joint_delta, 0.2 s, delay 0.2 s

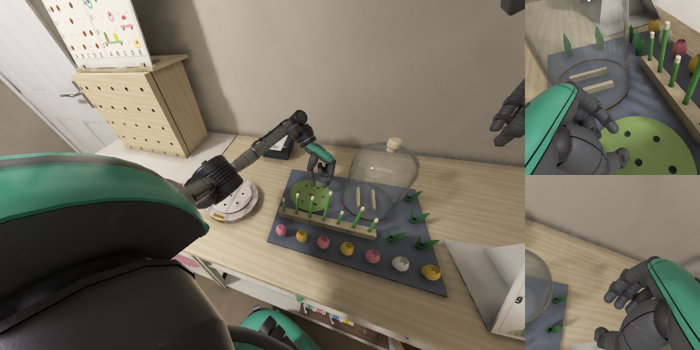R joints 98 28 -65 96 -122 97 -122, 565 -55 317, 0 0 -100, 100 0 0, 30, tips 15 24 125, 21 69 126, 4 69 125, -12 70 122, -28 72 109. L joints 55 31 -28 57 89 -99 -48, 525 214 53, -46 -21 -86, -37 93 -3, 10, tips 15 -29 124, 15 -64 125, 6 -44 74, -10 -40 66, -22 -39 59. Torso joints 227. Base. Head 42 38. Camera 127 58 501, 49 53 -70, 66 -74 -10

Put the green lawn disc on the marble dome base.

R500500500500500500500499t500500500i500500500m500500500r500500500l500500500 L472510506535503511509500i500500500m500500500r500500500l500500500 B500500500
